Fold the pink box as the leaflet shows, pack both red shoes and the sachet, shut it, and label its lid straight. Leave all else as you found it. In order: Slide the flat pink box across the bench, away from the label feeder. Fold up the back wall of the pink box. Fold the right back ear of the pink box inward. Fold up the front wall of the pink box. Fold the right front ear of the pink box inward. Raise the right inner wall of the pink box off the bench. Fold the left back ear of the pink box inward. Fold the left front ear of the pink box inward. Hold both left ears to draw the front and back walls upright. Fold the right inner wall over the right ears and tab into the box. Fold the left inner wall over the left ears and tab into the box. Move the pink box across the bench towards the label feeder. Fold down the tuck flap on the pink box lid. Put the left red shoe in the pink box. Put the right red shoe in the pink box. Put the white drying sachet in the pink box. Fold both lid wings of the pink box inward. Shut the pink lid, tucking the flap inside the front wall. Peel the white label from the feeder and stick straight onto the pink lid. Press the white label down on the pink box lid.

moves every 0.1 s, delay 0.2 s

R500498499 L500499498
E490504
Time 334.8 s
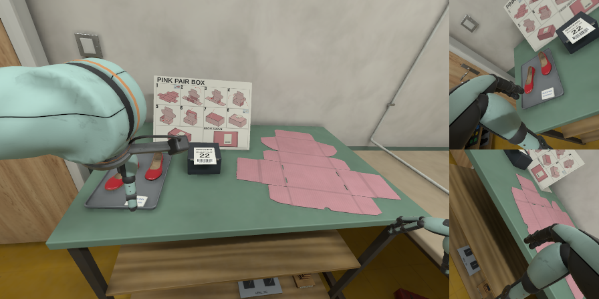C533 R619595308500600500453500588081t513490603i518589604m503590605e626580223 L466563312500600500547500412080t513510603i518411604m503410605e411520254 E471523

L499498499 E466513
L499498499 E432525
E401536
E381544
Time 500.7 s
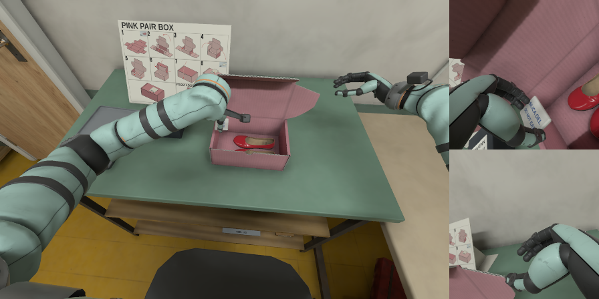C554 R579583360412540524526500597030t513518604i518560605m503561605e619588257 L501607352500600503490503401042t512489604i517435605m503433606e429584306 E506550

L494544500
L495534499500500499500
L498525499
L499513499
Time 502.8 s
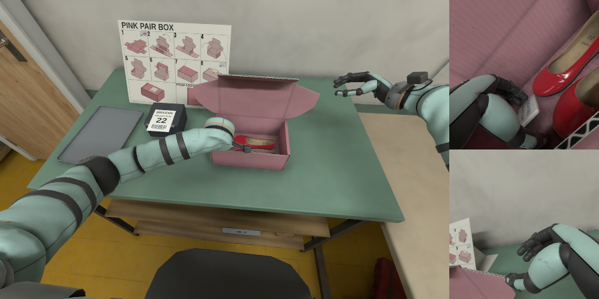C554 R579583360412540524526500597030t513518604i518560605m503561605e619588257 L503634352501600504488504401055t512494604i518427605m503426606e430594299 E506550

L499491499
Lm500502499
hold
R497499499 L499495499t501497500i500503500m500503499
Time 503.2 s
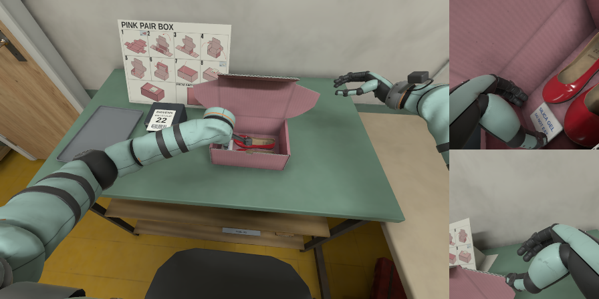C554 R579583360412540524526500597030t513518604i518560605m503561605e619588257 L503627352501600504488504401053t512494604i518428605m503427606e430591301 E506550

R489503496500502500500 L498473499t501491500i500508500m500508500
R482507494500504500500 L495450499500500498500t500498500i500502500m500502500
R487504495 L483444499500499492500t500495500i500503500m500501500
L469449500499498485500t500499500i500502500m500502500
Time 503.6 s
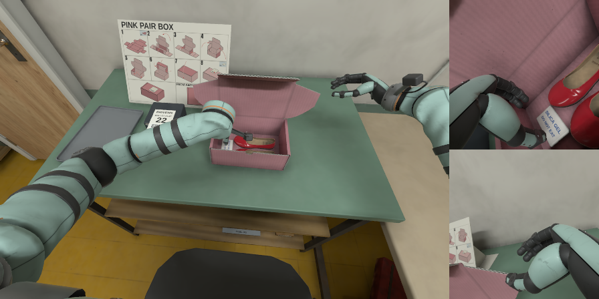C554 R577584359412540526528500596030t513518604i518560605m503561605e619588256 L503619352501600504488504401043t513489604i517433605m503433605e429590302 E506550

R497498499 L456459501498497478500t500496500i500505500m500505500
L448469501498497474500t500496500i500505500
L447474502498497472500t500496500i500504500m500505500
L450477503499497472500t500499500i500501500m500501500
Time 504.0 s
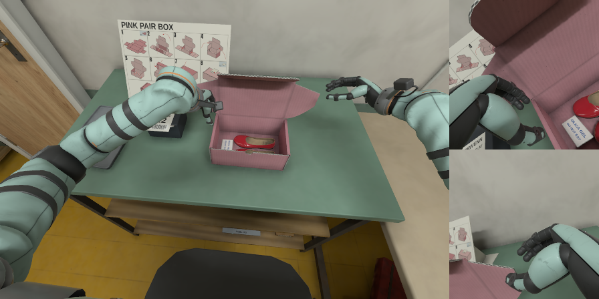C554 R574585359412540527529500596030t513518604i518560605m503561605e618590255 L489599353527596502493505400038t513486604i517436605m503436605e415586300 E506550

L458479508499497472500t500494499i500504499m500502499
L468482514499496472500t499500500i500501500m501500500
R501499499 L480485521499496472500t500496500i500503500m500502500
L491489527499496472500t500501501i500499501m500501501
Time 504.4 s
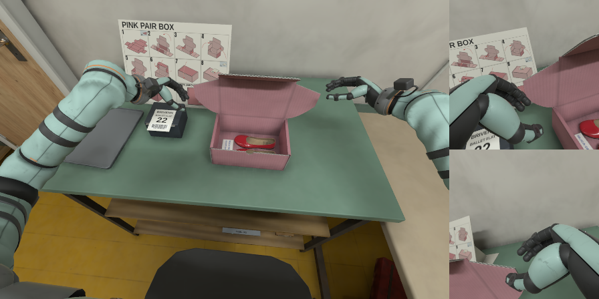C554 R575585359412540527529500596030t513518604i518560605m503561605e619590255 L471589356564577502499504400030t513482604i517440605m503439605e396588285 E506550

L505495532499497475500i500499500
L515500531499497480500t500501500
L512501519499498488500
hold
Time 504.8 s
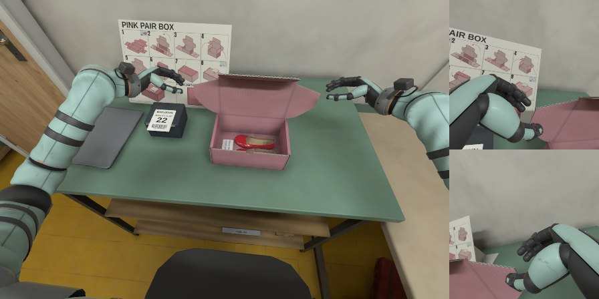C554 R575585359412540527529500596030t513518604i518560605m503561605e619590255 L471584368588547504504501400030t513482605i517440605m503440605e399594283 E506550

hold
hold
L500499499
hold
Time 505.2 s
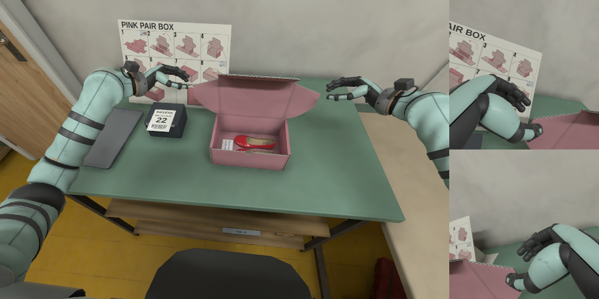C554 R575585359412540527529500596030t513518604i518560605m503561605e619590255 L472585372591540505505500400030t513482604i517439605m503440605e404596284 E506550

L501499500
hold
hold
L500498499
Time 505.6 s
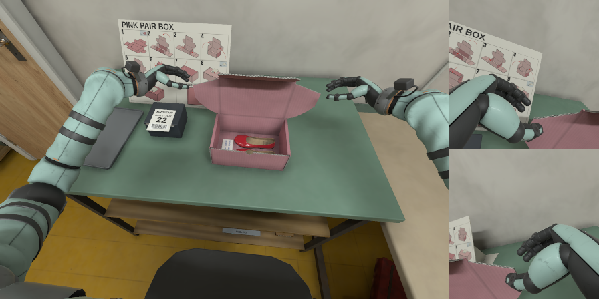C554 R575585359412540527529500596030t513518604i518560605m503561605e619590255 L473585372591540505505500400030t513482604i517439605m503440605e404596285 E506550

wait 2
R487504504 L513504500
R475510507 L525510501
R474510507 L526511502e521510505
R479508505 L521508501
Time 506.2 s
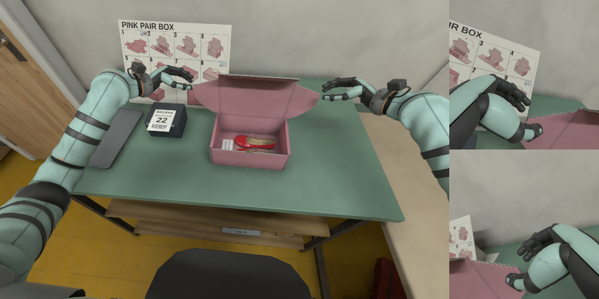C554 R571587361412540527529500596030t513518604i518560605m503561605e618590256 L477586372591540505505500400030t513482604i517439605m503440605e406597286 E506550

R488503502 L512503499
hold
R499498498
hold
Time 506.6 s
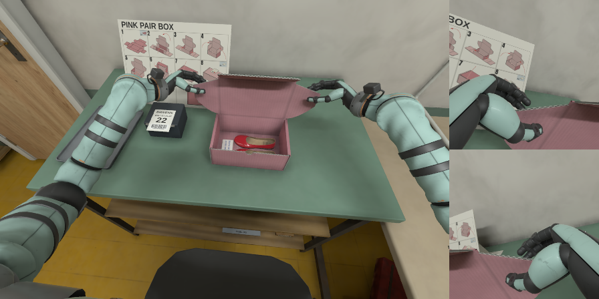C554 R564590362412540527529500596030t513518604i518560605m503561605e613593259 L484590373591540505505500400030t513482604i517439605m503440605e412600286 E506550

hold
hold
hold
L499498499
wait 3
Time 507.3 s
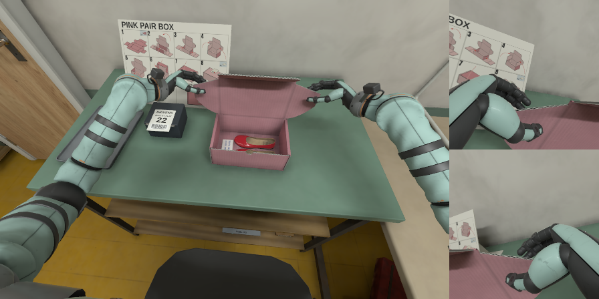C554 R564590362412540527529500596030t513518604i518560605m503561605e613593259 L484590373591540505505500400030t513482604i517439605m503440605e412600287 E506550

Rt500505500i500495500m500495500 Lt500495500i500504500m500506500
hold
Ri500495500m500495500 Lt500495500i500505500m500506500
Rt500504500i500495500m500495500 Lt500496500i500505500m500506500
Ri500495500m500495500 Lt500496500i500505500m500506500
Rt500503500i500495500m500495500 Lt500496500i500505500m500506500
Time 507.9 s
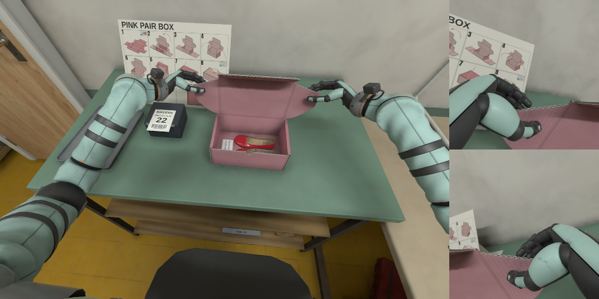C554 R564590362412540527529500596021t513522604i518556605m503556605e613593259 L484590373591540505505500400021t513478604i517443605m503445606e412600287 E506550

Rt500503500i500495500m500495500 Lt500496500i500505500m500506500
Rt500504500i500495500m500495500 Lt500496500i500505500m500506500
Rt500504500i500494500m500494500 Lt500495500i500505500m500506499
Rt500504500i500494500m500494500 Lt500495500i500505500
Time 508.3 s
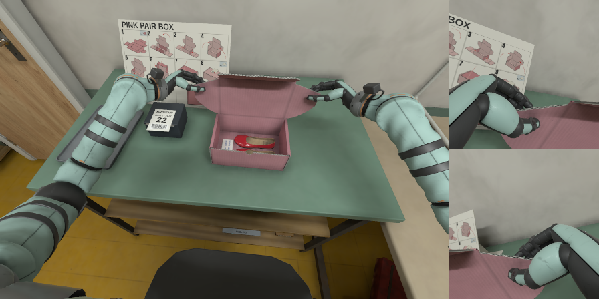C554 R564590363412540527529500596010t513526604i518549606m503549606e613593259 L484590373591540505505500400008t513472605i517450605m503453606e412600287 E506550

Rt500504500i500495499m500495499 Lt500497500i500505500m500501499
Rt500504500i500496499m500499499 Lt500496499i500503499m500502499
Rt500503499i500496499m500498499 Lt501487495i500507496m501506497
Rt501512496i499491497m500495498 Lt502479491i499511494m501509496
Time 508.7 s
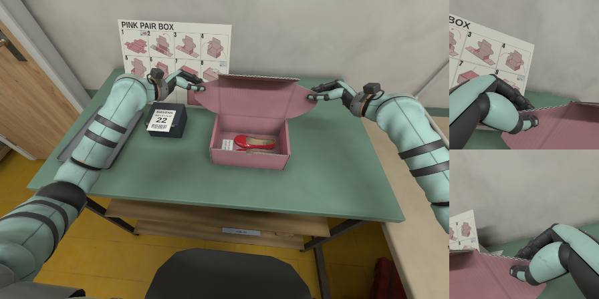C554 R564590363412540527529500596001t513530604i518543606m503544606e613593259 L484590373591540505505500400002t513470605i517455606m503456606e412600287 E506550

Rt502520491i498485493m501491496 Lt503477489i499512493m501510494
Rt503522489i498484492m501491495 Li499512494m500511495
R499499496500504499500t503523489i498484492m501491495 L499499495500496500500m500511494
R497499489499511499500 L499499488500488500500
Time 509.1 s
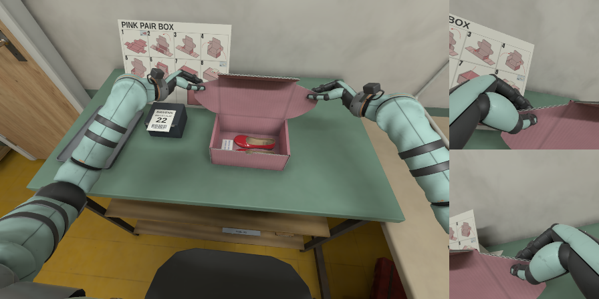C554 R564590363412540527529500596000t513531604i518541605m503543605e613593259 L484590373591541505505500400000t513467604i517457604m504456606e412600287 E506550

R495499484500516500500 L500500483500483500500t503479490
R493500483501518500500 L502500482500482500500
R491500484500519501500 L504500483500482500500
R489500486500519501500 L507500484500482499500
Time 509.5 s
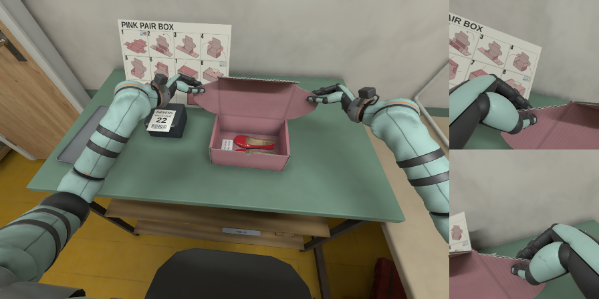C554 R563590359418541539543500590000t513532604i518541605m504543605e613597255 L484590369589541519520500402000t513467604i517457604m505456606e414606281 E506550

R486500486500518500500 L510500483500481499500
R484500486500518500500 L513501483500481500500
R481501488500518501500 L516501483500482500500e538513485
R477502489500518501500 L520502484499482500500e532507490
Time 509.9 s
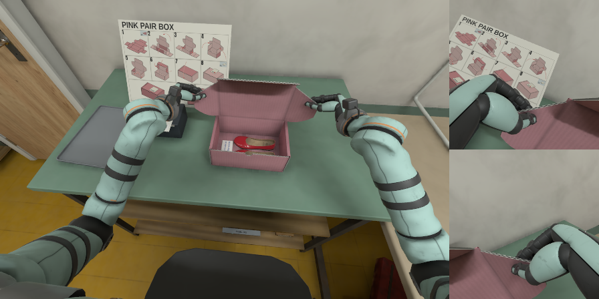C554 R560591354432541561567500575000t513532603i518542605m504543605e600610250 L485590363581540543547500412000t513466604i517457604m505456606e427616273 E506550

R473502492500518500500e447516502 L523503486499482499500e534504494
R470502496499518500500e449510507 L527503489500482499500e536501497
R473505494499513500500e462507501 L524505489500487500500e523500498
R482511488e484506488 L514511484t500477490m499511495e502503492
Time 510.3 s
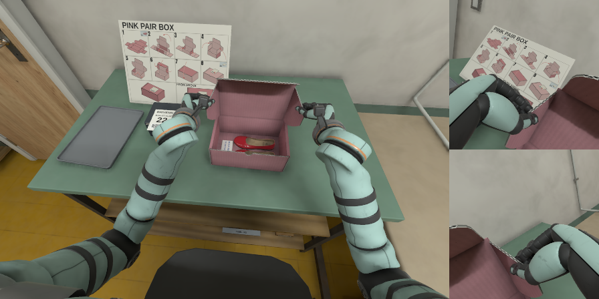C554 R553591350452540578585500553000t514531604i518543606m504543605e578620250 L492591358565540564570500429000t515468604i517457604m505456605e443620268 E506550

R489517483e501506478 L507517481499502499500e489506485
R492520482e508506475 L504521480499504499500
R494522484500495501500 L502523483499505499500
R496524487 L501525486498505499500
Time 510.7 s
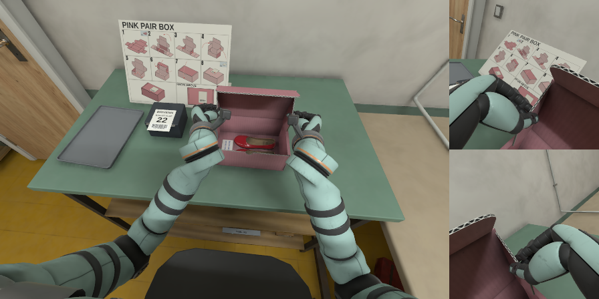C554 R548596343464540584592499540002t515531604i518546607m504545606e570623243 L495596350555540573579501439002t515467604i516452606m502454606e445622261 E506550

R497526489498495501500 L500526489498505500500
R497528492498495501500e517499481 L499527492498505500500e478502488
R498522495498495501500t504524489i498478490e515498488 L500522495498505499500
R498511499 L501512498t503478490i500519492m502512494
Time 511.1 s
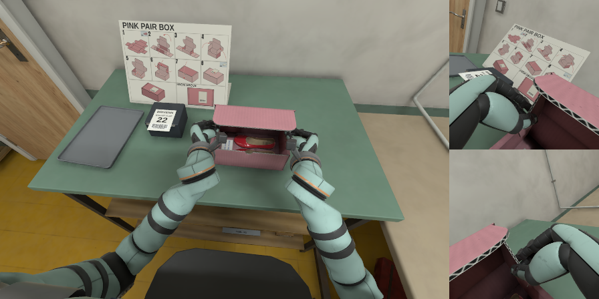C554 R547605338461540583590499543002t513531604i518546607m504545606e574624235 L494605345557540572578501437001t514467604i517452606m502454606e439624256 E506550

R497505501
R497502501t506525489i498479490
hold
Rt506524490i498480491m500489495 Lt504478490i502517492
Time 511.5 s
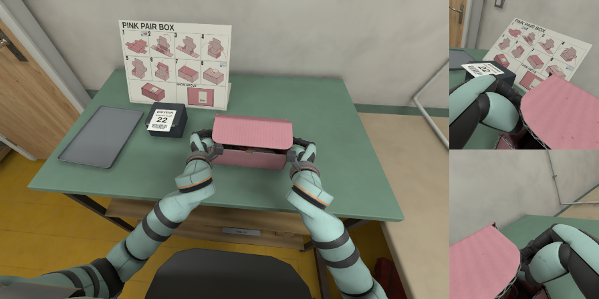C554 R547611336459540582589499545002t513530604i518545606m504545606e577624231 L494610343559540570576501435001t513468604i515453605m502454606e435624253 E506550

Rt502512496i499491497m500495498 L502501500t502489496i501508497m501505497
Rt499500500i499500500m500501500 Lt499500500i500499500m500499500
Rt499500500i499501500m500502500 Lt499501500
Rt499499500i499502500m500503500 Lt500501500i500499500m500498500
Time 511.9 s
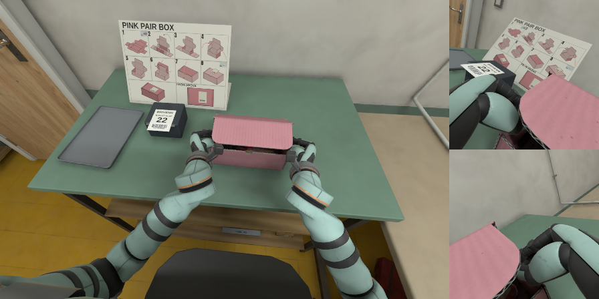C554 R547611336459540582589500545003t514529604i518545606m505544606e577624231 L494610343559540570576501435002t513468604i515453605m502455606e435624253 E506550

Rt500499499i500502500m500503500 Lt500501500i500499500m500498500
Rt500498499i500504500m500504500 Lt500503500i499497500m500496500
Rt500492499i500510498m500510500 Lt500509499i500491499m500489499
Rt499491500i500516497m499509500 Lt500508500i502491499m501491499
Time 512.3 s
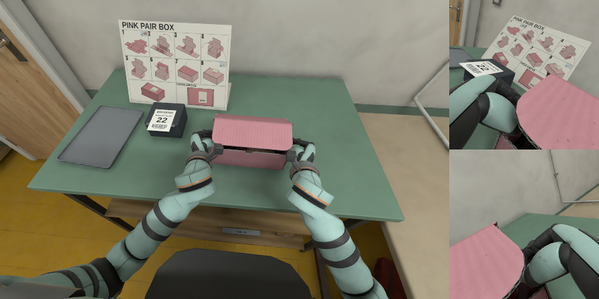C554 R547611336458540581589500546008t513526605i517547607m505547606e577624231 L494611343560540569575500434006t513471605i515450606m502453606e435624253 E506550

Rt499494500i500516495m499506499 Lt500505500i503492499
Rt500500501i500510497 Lt500501500
Rt500503500i500499501 Li503498500m501500500
Ri500494502 Li502502501
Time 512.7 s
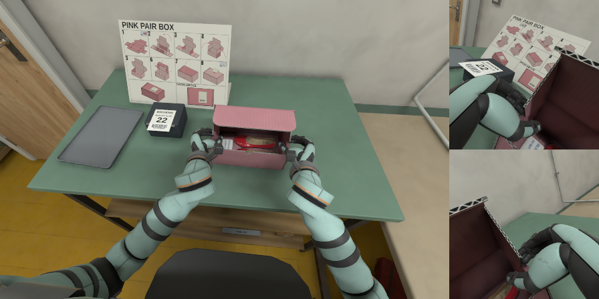C554 R547611336457541581589501546027t513519604i517560604m504556606e577624230 L494611343561540568575500434023t513478604i516441605m503443605e435624253 E506550

Rt500502500 Li500504501
Ri500496501
Li499504500
hold
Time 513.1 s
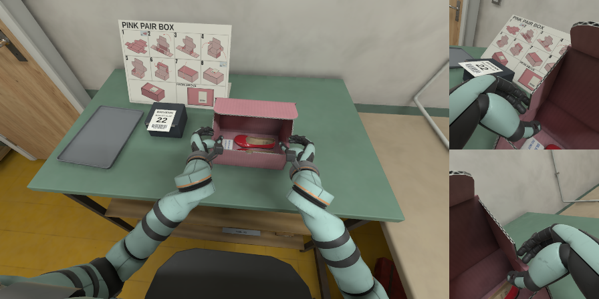C554 R547611336457541581589500547024t513521604i517559605m504556605e577624231 L494611343561540568575500434024t513478604i518440605m503443605e435624253 E506550

R504495493 L495495494i500504499
R510490482 L486490485
R516487478 L479487483i500501500
R522486482e518495486 L474486487i500499500e481499490
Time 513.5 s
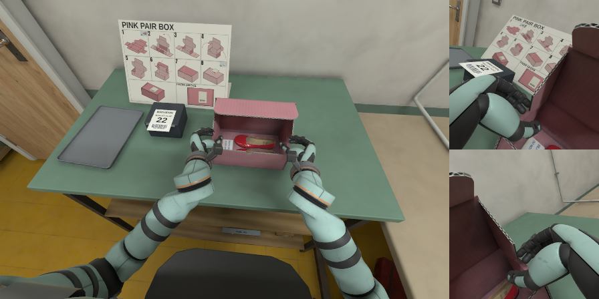C554 R547611335457541581589501547022t513522605i517557606m504556605e578624229 L493610342561541568575500434022t513478604i517443605m503443605e434624252 E506550

R526487488e523493490 L471487494e478497495
R528489492e522492491 L470489499i500499500e478496496
R521492495e516494493 L478492500e484497497
R509495498 L491495500
